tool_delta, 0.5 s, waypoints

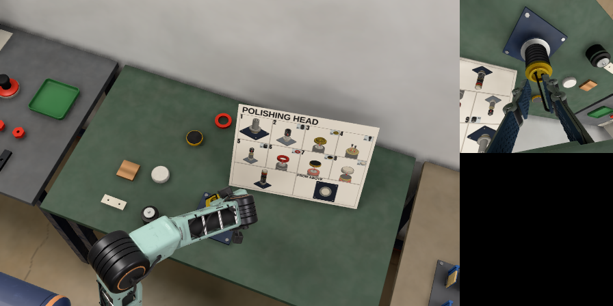R -23 1429 614, -19 88 44, -90 3 -44, 24. Base. Camera 1614, 0 88 48, 100 0 0

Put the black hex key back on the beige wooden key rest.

R502502529507496491498
